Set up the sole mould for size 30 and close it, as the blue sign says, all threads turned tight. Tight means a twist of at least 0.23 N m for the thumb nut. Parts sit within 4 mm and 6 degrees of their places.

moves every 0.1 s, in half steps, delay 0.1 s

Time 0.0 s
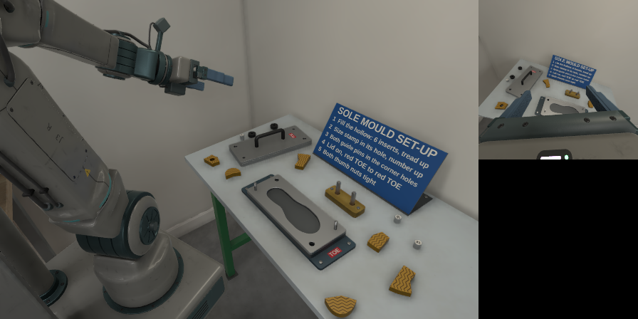C536 R481571429573549547566466433110e432506320

hold
B502500505
B506500516
B513500533
B519501550
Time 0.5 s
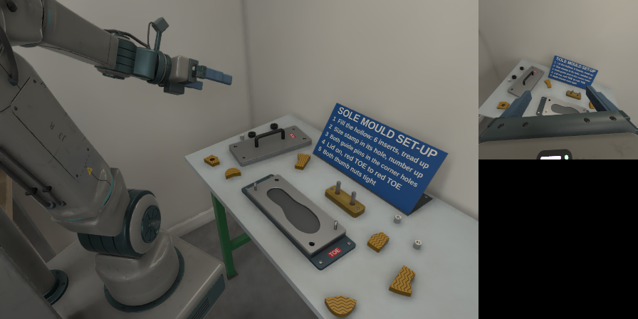C536 R479571431572549549568466435110e433506321

R499500503 B523501563
B526502570
R498500501 B528502572
B528502572
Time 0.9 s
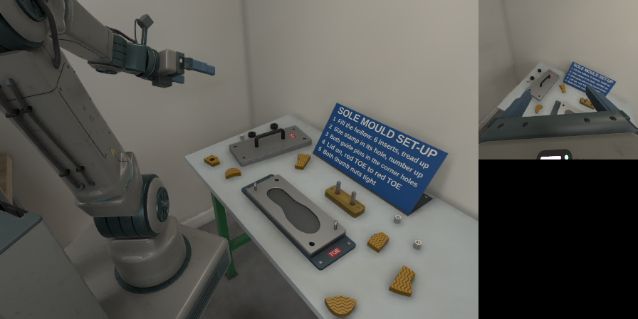C536 R465571447562549562579466448110e439506330

B526502566
B522501557
B517501544
B511501529
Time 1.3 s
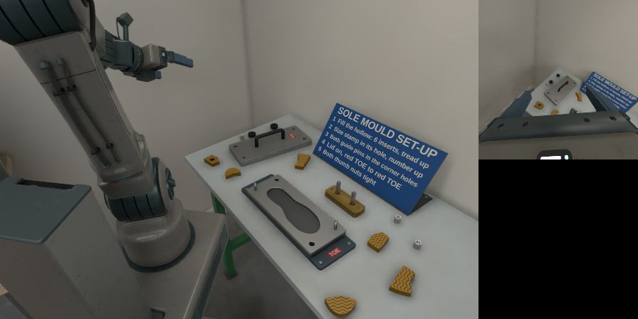C536 R448571461549549572587466464110e445506341

B505500513
R503500497
hold
R502500499
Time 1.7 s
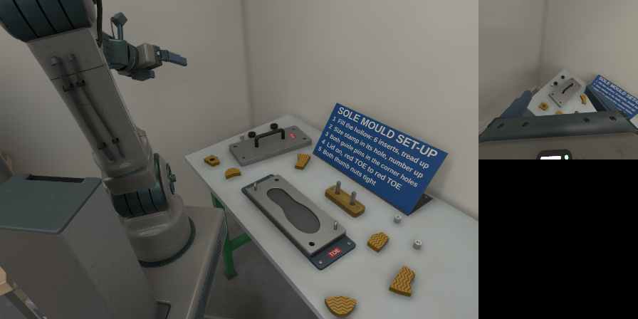C536 R445571463547549574588466467110e447506344

hold
hold
hold
R503518508501504502500
R504540516499508504460
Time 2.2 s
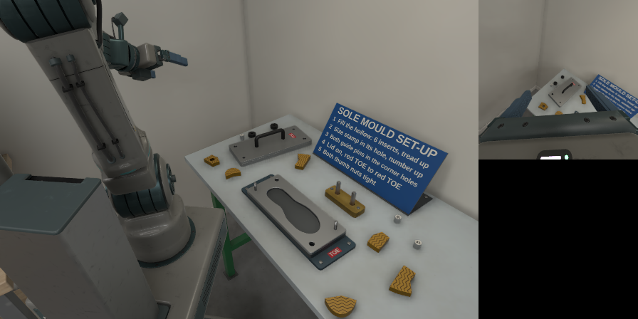C536 R445571463547549574588466467110e446506344

R504566528499514509460
R507582536500518511461
R509594537500520513500
R509598537500520513500
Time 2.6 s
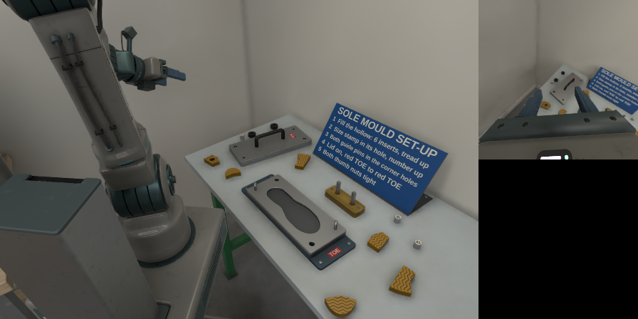C536 R446581467550551570587470460065e442503359

R511598536502522512500
R511596536502522512500
R512598534503522514500
R513598529503522514500
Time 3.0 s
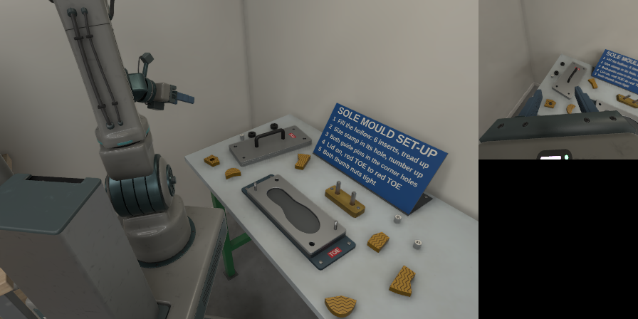C536 R448604476556556561581479446065e438504387

R514600527502522512500
R514598527502522512500
R515600524502524512500
R516600520503524514500
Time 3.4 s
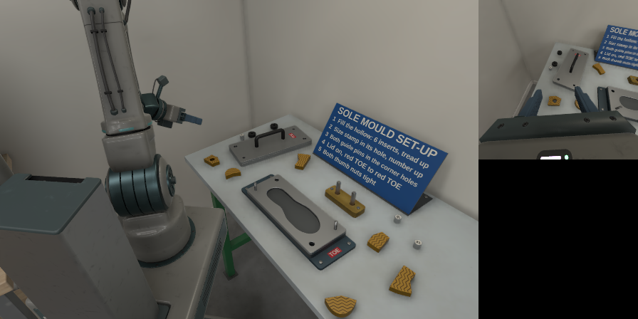C536 R451626482560560553573487433065e434513413

R517602517505522513500
R517600517504522511500
R514594514503520509500
R510584511503518509500
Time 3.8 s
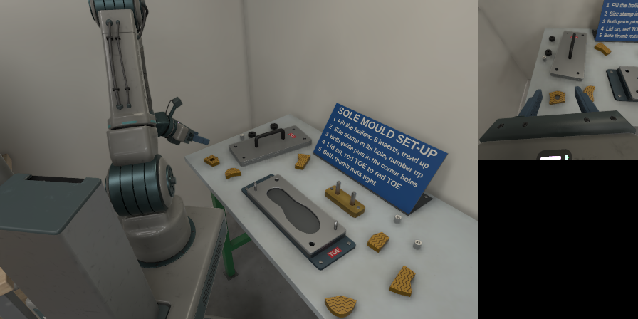C536 R455647486563564544561495421065e433527433

R509564507503512508500
R506542504501508504500
R503526501501504502500
R501516502501502502500
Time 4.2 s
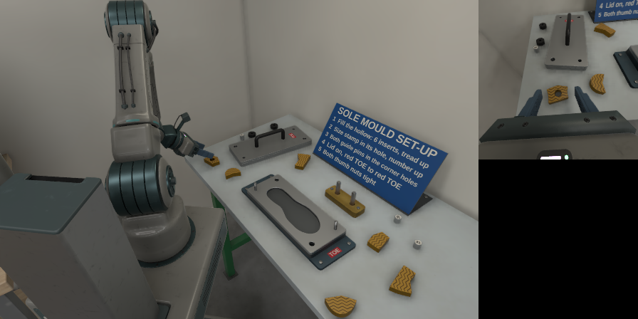C536 R457662488564566539553499415065e433538443

R500508500
hold
hold
R500500500
